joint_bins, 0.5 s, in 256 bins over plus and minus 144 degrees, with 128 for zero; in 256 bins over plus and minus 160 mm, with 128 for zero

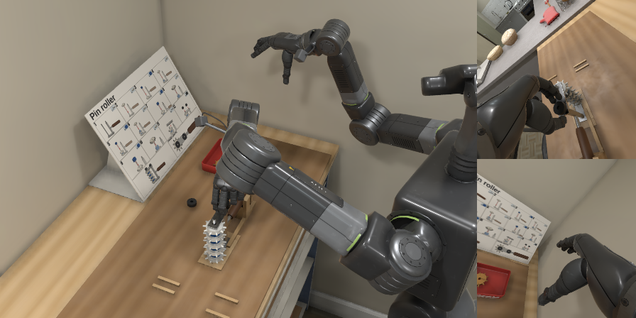R joints 67 13 -17 100 14 -102 19, 597 -184 331, 38 0 -92, 92 0 38, 96, tips 15 -12 123, 21 106 124, 4 106 125, -13 107 122, -28 104 102. L joints 118 15 -124 83 112 -105 167, 470 173 157, 1 0 -100, 39 -92 0, 32, tips 14 -23 124, 24 -70 125, 6 -71 125, -10 -40 66, -21 -39 60. Torso joints 318. Base. Camera -148 914 1100, 47 -61 -64, -78 -62 1

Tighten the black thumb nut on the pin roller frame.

128 128 128 128 128 128 128 255 128 128 128 128 128 128 128 128 128 128 128 128 128 128 128 130 125 122 124 136 130 131 86 128 128 128 128 128 128 128 128 128 128 128 128 128 128 128 128 128 128 128
